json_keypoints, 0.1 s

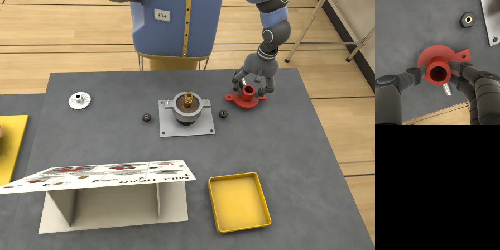R 476 293 65, 0 0 -100, -37 -93 0, 42, tips 0 -33 176, 15 32 178, -15 32 178. Base. Camera 1050 9 763, -51 6 -86, 0 100 7
{"arm": {"points": [475.8, 293.1, 185.0, 487.2, 322.0, 65.1, 464.3, 264.6, 65.0], "thumb": [0.0, -32.6, 176.3], "index": [15.2, 31.9, 178.1], "middle": [-15.2, 31.6, 177.8]}, "base": [0.0, 0.0, 0.000]}

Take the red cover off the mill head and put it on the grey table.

{"arm": {"points": [475.7, 293.1, 173.8, 484.4, 316.0, 54.0, 467.0, 272.5, 53.6], "thumb": [0.0, -7.7, 167.7], "index": [15.2, 12.4, 172.3], "middle": [-15.2, 14.1, 172.6]}}
